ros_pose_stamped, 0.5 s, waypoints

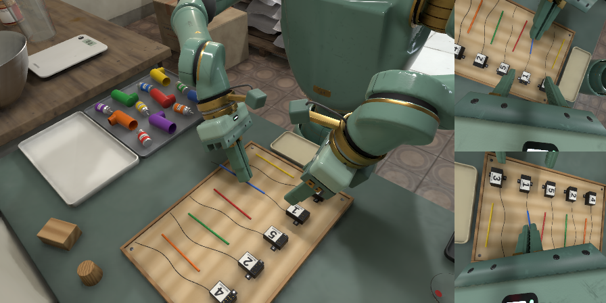R 639 117 57, 12 50 -86, 91 30 30, 3. L 616 225 94, 8 -46 -88, -99 -17 0, 60. Camera 919 392 506, -47 -53 -70, -69 72 -8
right_pose: {position: {x: 0.6392, y: 0.1166, z: 0.0570}, orientation: {x: -0.537, y: -0.800, z: -0.250, w: 0.092}}
right_gripper: {position: 0.0032}
left_pose: {position: {x: 0.6163, y: 0.2252, z: 0.0942}, orientation: {x: 0.742, y: -0.624, z: 0.186, w: 0.156}}
left_gripper: {position: 0.0600}

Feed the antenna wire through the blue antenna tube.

right_pose: {position: {x: 0.6438, y: 0.1078, z: 0.0270}, orientation: {x: -0.602, y: -0.700, z: -0.252, w: 0.291}}
right_gripper: {position: 0.0000}
left_pose: {position: {x: 0.6049, y: 0.2422, z: 0.1177}, orientation: {x: 0.745, y: -0.631, z: 0.163, w: 0.140}}
